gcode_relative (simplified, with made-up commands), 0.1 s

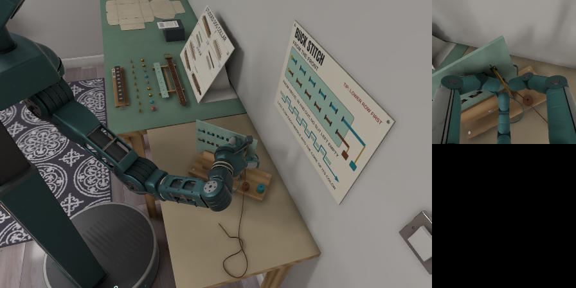R 377 -490 158, 82 -1 -57, -44 -65 -62, 16, tips 0 -16 136, 15 8 137, -14 8 136. Base. Camera -194 -753 889, 56 37 -74, 59 -81 4

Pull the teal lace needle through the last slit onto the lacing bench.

G91 G1 X0.0 Y-0.1 Z-0.4 A0.0 B0.0 C0.0 S16.0
